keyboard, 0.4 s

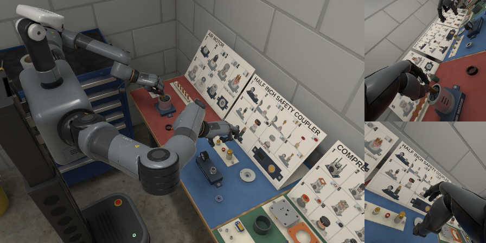R 162 863 751, 32 94 10, 91 -34 24, 78, tips 17 -1 123, 28 94 125, 6 94 125, -13 40 67. L -115 917 1103, 44 88 16, -89 42 16, 0, tips 19 -48 120, 25 -61 123, 6 -44 75, -13 -40 67. Base. Camera 1861, 0 71 70, 100 0 0

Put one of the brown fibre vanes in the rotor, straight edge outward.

L> f4
